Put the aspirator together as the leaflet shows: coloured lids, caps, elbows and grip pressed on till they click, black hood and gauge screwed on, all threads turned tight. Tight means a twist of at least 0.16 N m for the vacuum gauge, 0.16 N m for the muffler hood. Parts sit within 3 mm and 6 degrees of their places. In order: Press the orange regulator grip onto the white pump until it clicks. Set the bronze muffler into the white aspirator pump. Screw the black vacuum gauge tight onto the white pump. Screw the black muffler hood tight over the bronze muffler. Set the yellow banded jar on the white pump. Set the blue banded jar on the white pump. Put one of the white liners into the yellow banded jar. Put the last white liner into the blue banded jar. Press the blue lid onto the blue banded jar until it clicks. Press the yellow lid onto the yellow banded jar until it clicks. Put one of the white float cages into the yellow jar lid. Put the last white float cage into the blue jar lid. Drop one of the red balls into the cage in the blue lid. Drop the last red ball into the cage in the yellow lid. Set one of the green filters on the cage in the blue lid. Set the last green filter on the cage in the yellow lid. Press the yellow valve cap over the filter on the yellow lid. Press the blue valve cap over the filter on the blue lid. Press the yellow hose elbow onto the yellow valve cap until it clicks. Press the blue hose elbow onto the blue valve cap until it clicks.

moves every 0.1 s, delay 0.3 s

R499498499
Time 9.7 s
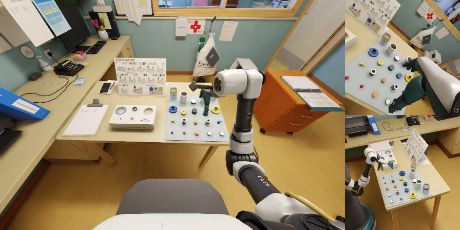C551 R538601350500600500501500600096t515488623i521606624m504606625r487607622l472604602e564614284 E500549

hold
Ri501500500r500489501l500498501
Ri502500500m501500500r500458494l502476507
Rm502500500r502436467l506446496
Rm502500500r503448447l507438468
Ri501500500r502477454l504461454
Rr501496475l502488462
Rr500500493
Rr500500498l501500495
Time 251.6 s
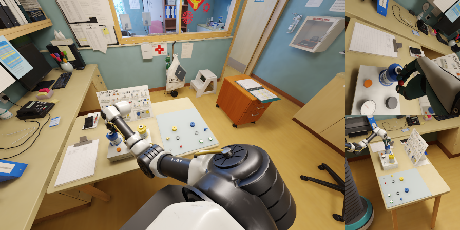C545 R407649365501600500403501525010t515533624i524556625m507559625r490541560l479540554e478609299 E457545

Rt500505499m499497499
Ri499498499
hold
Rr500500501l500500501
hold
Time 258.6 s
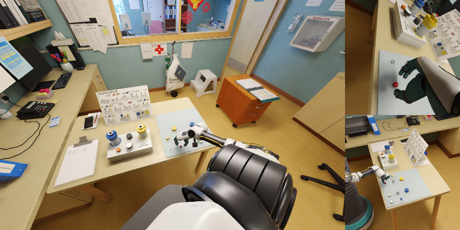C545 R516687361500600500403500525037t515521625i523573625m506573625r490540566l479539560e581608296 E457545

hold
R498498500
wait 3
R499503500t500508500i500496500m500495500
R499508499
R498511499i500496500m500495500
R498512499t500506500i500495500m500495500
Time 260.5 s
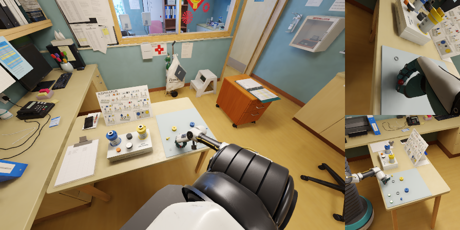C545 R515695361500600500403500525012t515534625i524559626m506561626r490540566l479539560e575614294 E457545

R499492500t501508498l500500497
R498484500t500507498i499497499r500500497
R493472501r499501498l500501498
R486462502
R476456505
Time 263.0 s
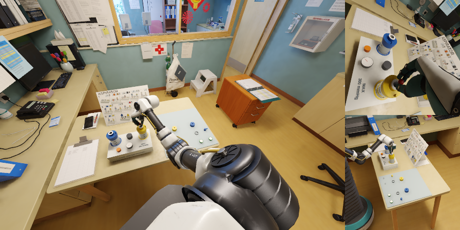C545 R444650379500600500403500525010t516535625i524560625m506560626r490542559l478540554e507620309 E457545

hold
hold
R501498498
hold
R501498499
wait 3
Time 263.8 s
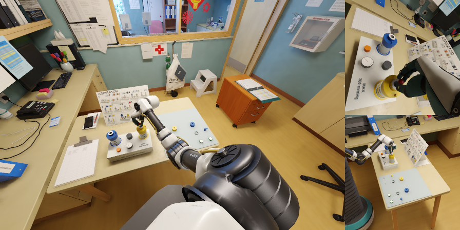C545 R445650379500600500403500525010t516535625i524560625m506560626r490542559l478540554e507620309 E457545

R500500498
R501502498
R501504497
R501505498
R500505498
R500503499
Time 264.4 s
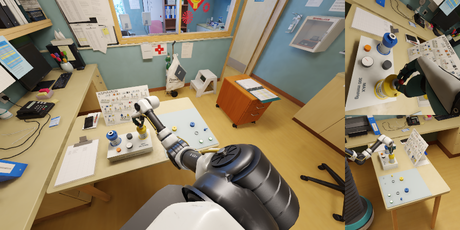C545 R445651379500600500403500525010t516535625i524560625m506560626r490542559l478540554e508620309 E457545

R500501498
hold
hold
R500498499
hold
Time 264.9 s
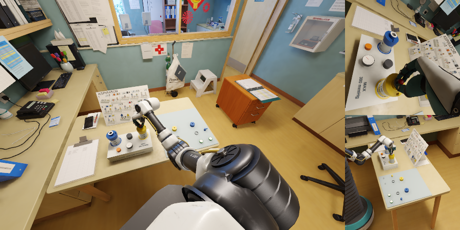C545 R445654379500600500403500525010t516535625i524560625m506560626r490542559l478540554e508621308 E457545

Rt500504499i500499500m500497499
Rt501500500i500499500m500499500
Rt500498500i500502500m500502500
Rt500496500i500504500m500504500
Rt499493499i500507499m500507499r500500502l500500501
Rt499494499i500505500m500505499r500498503l501499503
Rt499497499i500501500m500501499r500498504l501498503
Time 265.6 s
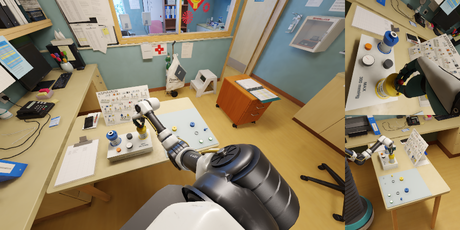C545 R445654379500600500403500525013t516533625i524561626m506561626r490542559l478540554e508621308 E457545

Rm500498500r500498503l501499503
Rt500501500i500498500r500500502l500500502
Rt500501500r500500502l500500502
hold
Rr500500502
hold
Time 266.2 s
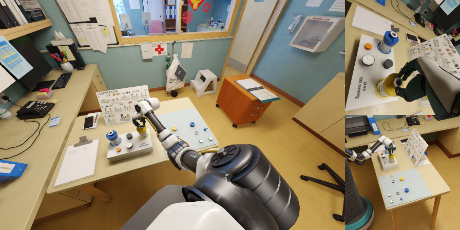C545 R445654379500600500403500525021t515528624i524565625m506565625r490540564l479539558e508621308 E457545

Rt500494500i500506500m500506500
Rt500484500i500516500m500516500
R500496498
R500491498
R502485499m500504500
R512478499500499500500i500501500
R526476498500498500500
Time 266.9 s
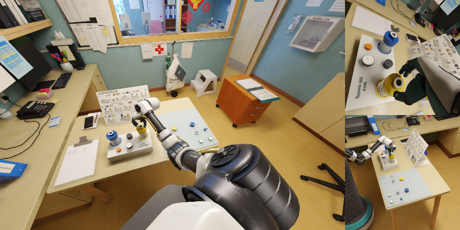C545 R445653379500600500403500525045t515517625i524577626m506577625r490540566l479539559e508621308 E457545

R541486496500497500500
R551499496500497500500
R556509496500496500500
R555512496500496500500
R553515496499496500500
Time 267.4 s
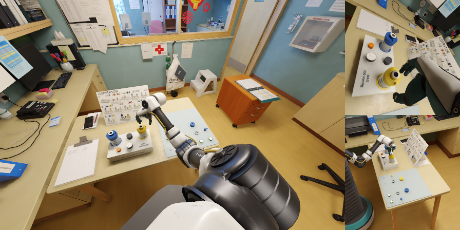C545 R457646378500600500403500522053t515513624i524580625m506581625r490540566l479539559e518621311 E457545

R553516496499497500500
R554517496500496500500
R554517496500496500500
R553517496500496500500
R552517497500497500500
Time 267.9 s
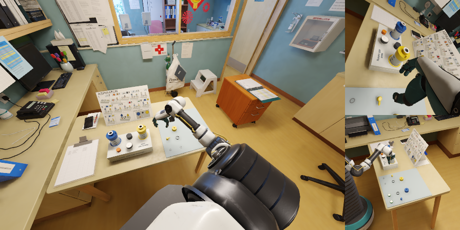C545 R484653376500600500401500516053t515513624i524581625m506581625r490540566l479539559e551618311 E457545

R553518497500497500500
R553517497500496500500
R553517497499496500500
R552517497499496499500
R553519497500497499500
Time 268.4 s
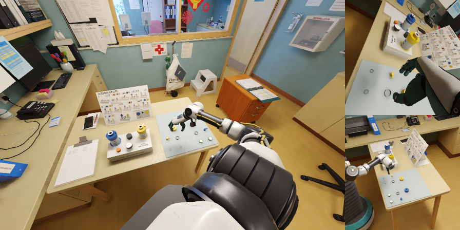C545 R511663375500600500400500510053t515513624i524581625m506581625r490540566l479539559e579598311 E457545

R552520497500497500500
R551522497500496500500
R549525497500496500500
R542528497500497500500
R533528497500497500500
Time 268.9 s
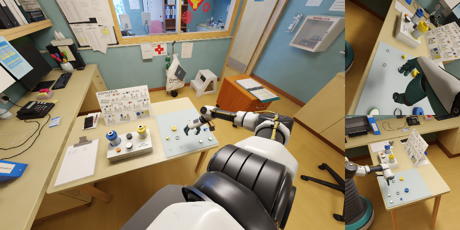C545 R538673373500600500400500504053t515513624i524581625m506581625r490540566l479539559e588581313 E457545

R520524497
R508517497
R501508498
hold
R499498500500500499500
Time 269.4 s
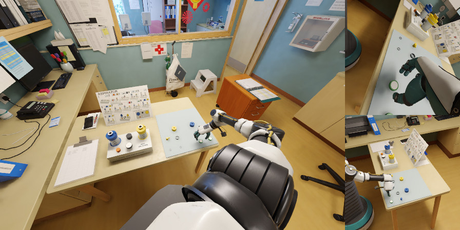C545 R555687372499600500400499499053t515513624i524580625m506581625r490540566l479539559e584592310 E457545

hold
hold
hold
hold
hold
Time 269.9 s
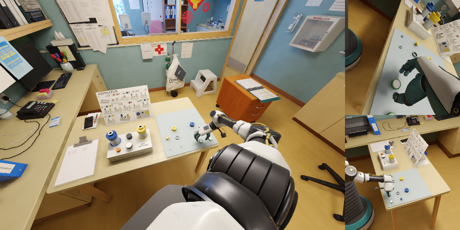C545 R555688372500600500400500499053t515513624i524581625m506581625r490540566l479539559e583595310 E457545

hold
R499497500
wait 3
R498502499t500506500i500495500m500495500
R498506498
R498509498i500495500m500495500
R499509499t500504500i500495500m500495500
R498509499t500504500i500495500m500495500
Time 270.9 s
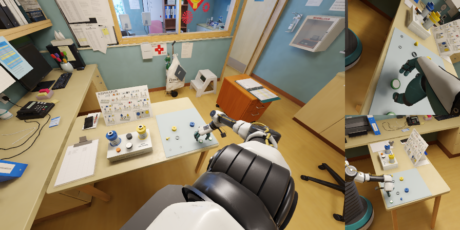C545 R555689372500600500400500499051t515514624i524580625m506580625r490540566l479539559e582595310 E457545

R498508499t500504500i500495500m500495500
Rt500504500i500495500m500495500
Rt500504500i500495500m500495500
Rt500504500i500495500m500495500
Rt500504500i500494500m500495500
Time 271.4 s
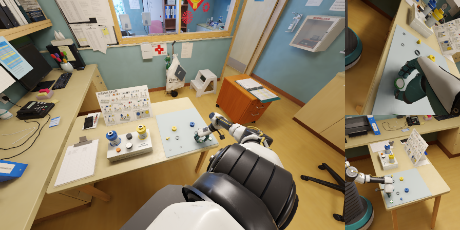C545 R555694372500600500400500499035t515521624i524571625m506572625r490540566l479539559e578601310 E457545

Rt500505500i500494500m500495500
Rt500501500i500499500m500499500
Rt500506499i499498499m500498499r500501499
Rt500508498r500500497l501501498
R500493499t501509498i499495499m500496499
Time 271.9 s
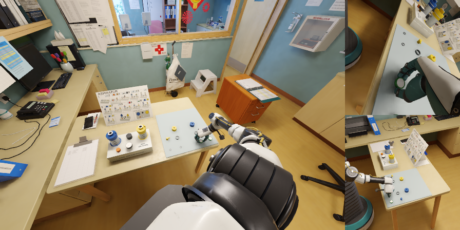C545 R555694372500600500400500499026t515525625i524565626m506566626r490540566l479539559e577601310 E457545

R498485499500501500500r500500497l501500497
R491473498r500500497l500500498
R480465495500501500500r500500497l500500498
R466465491500501500500
R455471489499502500500m500496498r500501498l500501498
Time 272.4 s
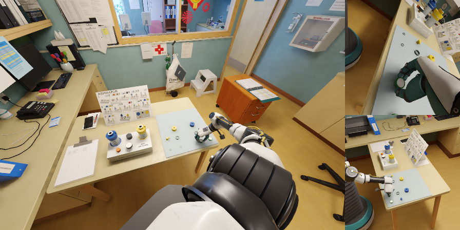C545 R555692372500600500400500499024t515526625i524565626m506565626r490540563l479539557e580599309 E457545

R447477488499503500500
R446480488500503500500
R445483488500503501500
R446485488500503501500
R445486488500503501500
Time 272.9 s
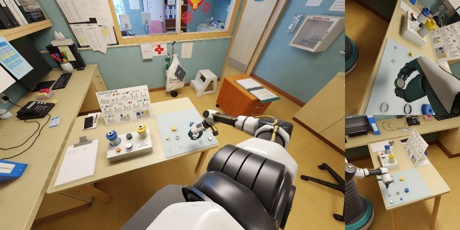C545 R540679369501600500400501502024t515526625i524565626m506565626r490540560l479540554e588585311 E457545

R445487489500503500500
R444487490500503500500
R444487491501503500500
R444486492501502500500
R445487494500502500500
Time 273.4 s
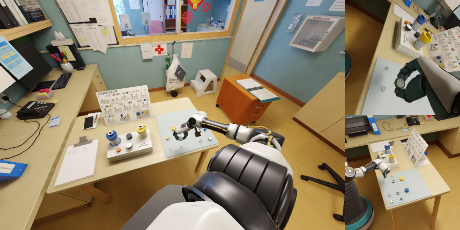C545 R511671363500600499400500507024t515525625i524564626m506565625r490541559l479540554e583598306 E457545

R444487495500503500500
R444487496500503500500
R444487496501503500500
R445487497
R445487498500502500500
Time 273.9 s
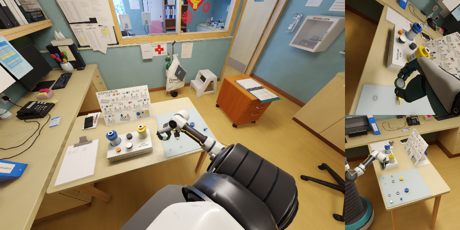C545 R483665361500600499401500512024t515525625i524564626m506565625r490541559l479540554e558622299 E457545

R445486500500503500500
R445487500500503500500
R445487501501503500500
R445486502501503500500
R445486503501503500500
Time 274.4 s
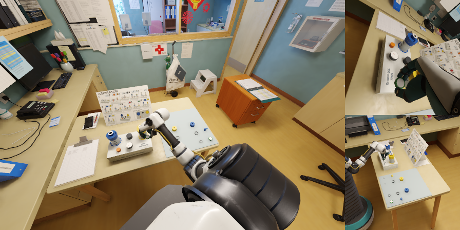C545 R456659360500600499401500516024t515525625i524564626m506565625r490541559l479540554e522630295 E457545

R445486504
R445487504500502500500
R445487504501503500500
R446489504501503500500
R449491504501503501500
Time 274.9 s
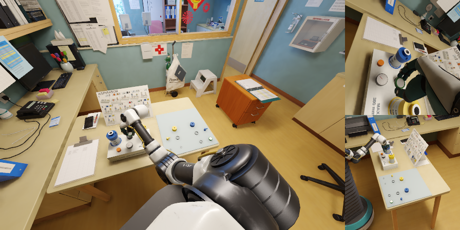C545 R428653362500600499402500521024t515525625i524564626m506565625r490541559l479540554e494622296 E457545

R455494504
R467498502
R480501501
R492502500
R498500499
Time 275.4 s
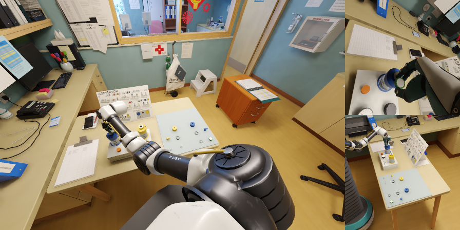C545 R404649365500600499403501524024t515525625i524565626m506565625r490541559l479540554e476606301 E457545

hold
hold
hold
hold
hold
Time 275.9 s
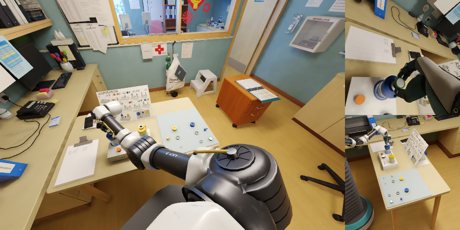C545 R397649366500600500403500525024t515525625i524564626m506565625r490541559l479540554e472601302 E457545

R501500498
Rt500507498m500497499r500501499
R501499498
hold
R501498498500500499500
hold
R500499499
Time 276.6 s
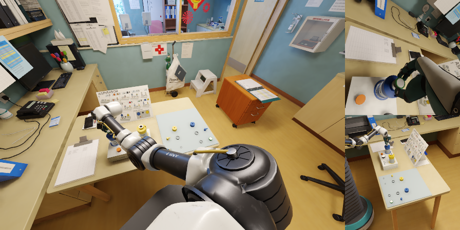C545 R397650366500600500403500525024t515525624i524564626m506565625r490542559l479540554e473601302 E457545

R500501500
R500502501500501500500
R500504501
R500505500
R500505499
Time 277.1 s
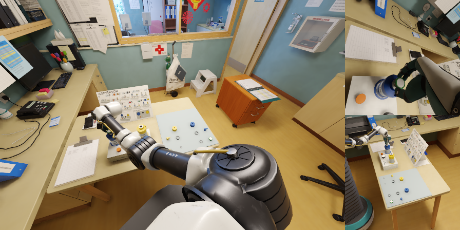C545 R397650366501600500403501525024t515525624i524564626m506565625r490542559l479540554e472601302 E457545

R500504499
R500503499
hold
R500499498
hold
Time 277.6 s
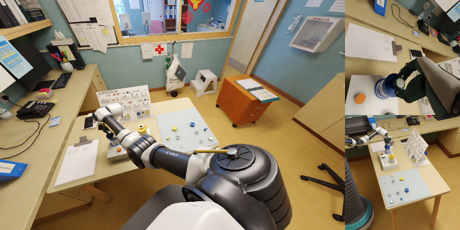C545 R397654367501600500403501526024t515525624i524564626m506565625r490542559l479540554e473600303 E457545

hold
Rt500504500i500498500m500499500
Rt500501500i500499500m500499500
R500497499t500498500i500502500m500502500
R500496499t500496500i500504500m500504500
R500491499t500490499i500514499m500513499r500500502l500500501
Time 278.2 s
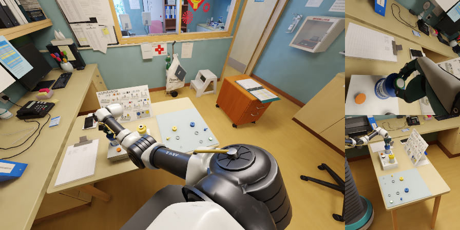C545 R397654366500600500403501526025t515525624i524565626m506565626r490542559l479540554e473600303 E457545

R502485498t500487500i500516499m500515500r500500503l500499503
R513478497t500492500i500512499r500500504l501498503
R528475496500501500500m500505500l501498503
R544483496500502500500l501499502
R554494495500502500500r500500502
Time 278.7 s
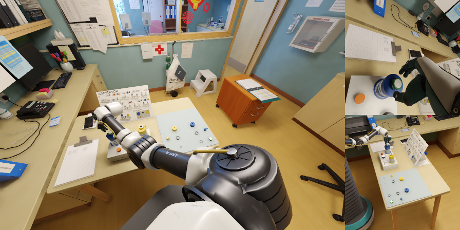C545 R398650366500600500403500526050t515514624i524579625m506578625r490542561l478540555e473601303 E457545

R559505495500502499500i500499500l500500501
R559509495500502499500
R558511496499502499500r500499501l500501501
R558513496499503499500
R558513497r500499501l500501501
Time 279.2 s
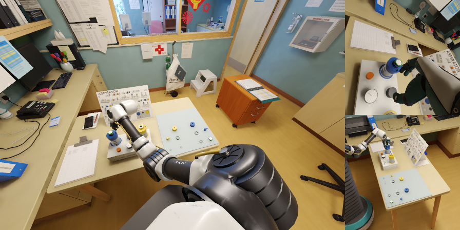C545 R418646365500600501404500528054t515512624i524581625m506581625r490541564l479538558e485616297 E457545

R558513496500502500500r500499501
R558512498500502500500
R557513498499503500500
R557513499499503500500
R557513500
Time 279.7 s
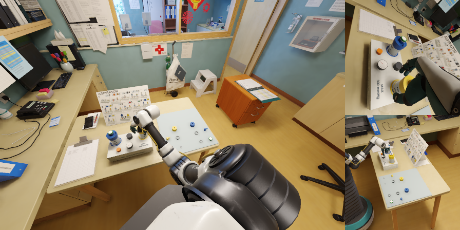C545 R450653363500600501406500533053t515512624i524581625m506581625r491540566l479539559e511629294 E457545

R556512501500502500500
R556512502500503499500
R556513503
R556513504500502500500
R556513505500502500500
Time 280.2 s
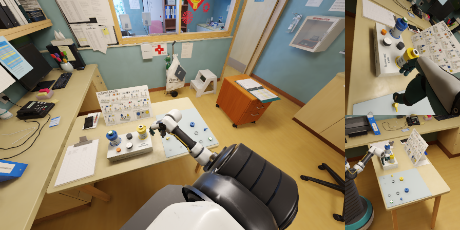C545 R478660363500600500407500537053t515512624i524581625m506581625r491540566l479539559e547628295 E457545

R556513506500503500500
R556513507500503500500
R555513507500503500500
R555513508
R553513509500502500500
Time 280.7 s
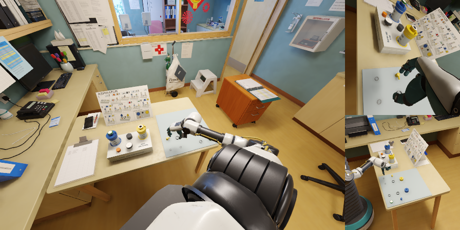C545 R507668365501600500409501541053t515512624i524581625m506581625r491540566l479539559e581605300 E457545

R544509509500502500500
R533506507500502500500
R528505505
R527505504500502499500
R529506505
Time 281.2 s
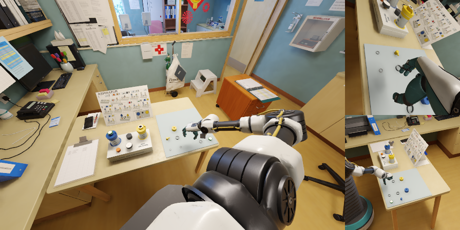C545 R533674369500600500410500544053t515512624i524581625m506581625r491540566l479539559e592575311 E457545

R531506506500502499500
R531506506
R539508508500502500500
R547511509
R550513510500502500500
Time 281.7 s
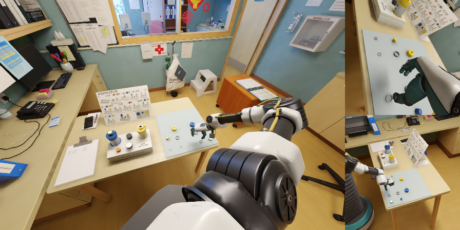C545 R548678372501600500412501547053t515512624i524581625m506581625r491540566l479539559e590567316 E457545

R547515509
R536514506
R521512502
R509507501500501499500
R502502500
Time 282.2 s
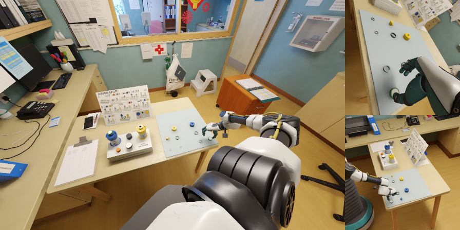C545 R571685377500600500413500549053t515512624i524581625m506581625r491540566l479539559e591580310 E457545

hold
hold
hold
hold
R498497500
R497496500
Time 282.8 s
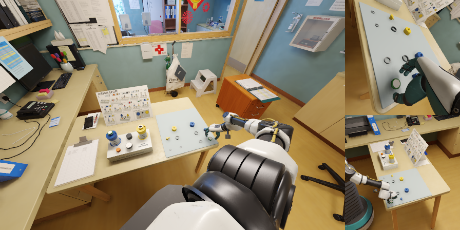C545 R575689378501600500413500550053t515512624i524581625m506581625r491540566l479539559e588587309 E457545

hold
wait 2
R499501498t500505500i500495500m500495500
R499505498500499501500
R498509498t500505500i500495500m500495500
R498510498t500504500i500495500m500495500
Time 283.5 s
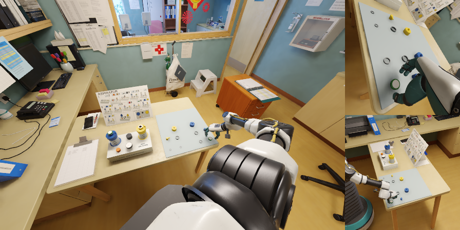C545 R575688378501600500413501550053t515512624i524581625m506581625r491540566l479539559e589586309 E457545

R498509498t500504500i500495500m500495500
R499507499t500504500i500495500m500495500
R499503499t500504500i500496500m500495500
Rt500504500i500496500m500495500
Rt500504500i500496500m500495500
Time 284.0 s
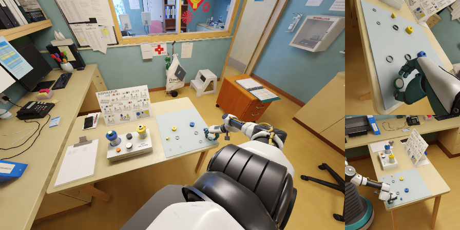C545 R575693377500600500413500549041t515518624i524574625m506574625r491540566l479539559e585593308 E457545

Rt500505500i500496500m500495500
Rt500505500i500496500m500495500
Rt500500499i500495500m500499500
Rt500502499i499500500m500499499
R498497499t500507498i499499499m500497498r500501499l500500499
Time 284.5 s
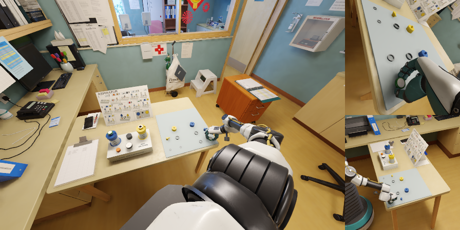C545 R575695377500600500413500549027t515524625i524566625m506566625r491540566l479539559e584595308 E457545

R499491499r500500497l500500497
R497482500t500506499m500497499
R489471501500501500500i500498500r500500497
R477464503t500505500l500501498
R463464505499502500500r499501498
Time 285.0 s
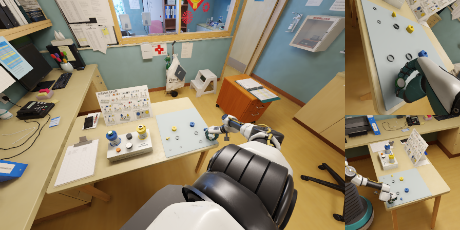C545 R575694377500600500413500549025t515526624i524566625m506566625r491540565l479539558e585594308 E457545

R452468507499503500500t500506499m500496499
R448475508500503500500i500497499r500501498l500500499
R448479508500503500500r500501498l501500499
R451483508500503500500
R453484507500503501500l500500499
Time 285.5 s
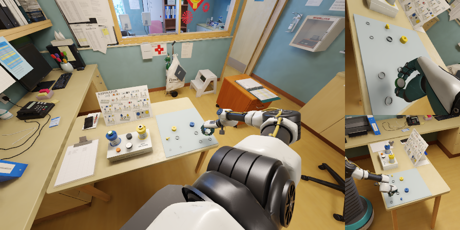C545 R562679380500600499414500552025t515526625i524565625m506566625r490541561l478540555e590574313 E457545

R454485507500503501500
R450485507501503500500
R445484507501504500500
R443483505501504500500
R442483503501504500500
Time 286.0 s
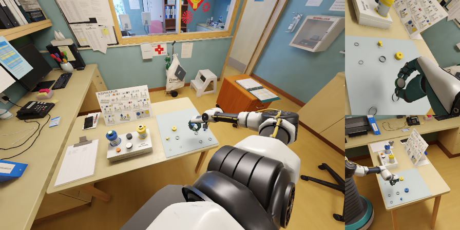C545 R540672384500600499416500555025t515526624i524565625m507565625r490541559l478540554e590579312 E457545

R442484501500503500500
R442484499500503500500
R442484497500503499500
R443484495501504499500
R443484493501504500500
